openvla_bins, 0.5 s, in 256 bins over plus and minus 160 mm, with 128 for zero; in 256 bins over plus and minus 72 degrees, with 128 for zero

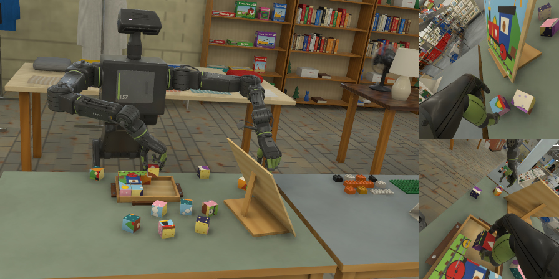R -205 100 1636, -13 92 36, 97 4 24, 22, tips 15 20 124, 15 72 125, 6 43 70, -10 41 62, -21 40 56. L 212 130 1753, -11 94 33, -41 -35 84, 33, tips 15 -13 124, 15 -80 126, 7 -43 74, -10 -40 66, -22 -39 59. Base. Camera 742, 11 -94 -33

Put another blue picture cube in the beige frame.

124 158 141 128 126 127 20 128 129 128 129 127 128 128 128 127 128 129 127 128 128 127 126 149 135 128 126 127 54 128 122 128 129 138 128 128 128 128 128 128 128 128 128 128 128 128 128
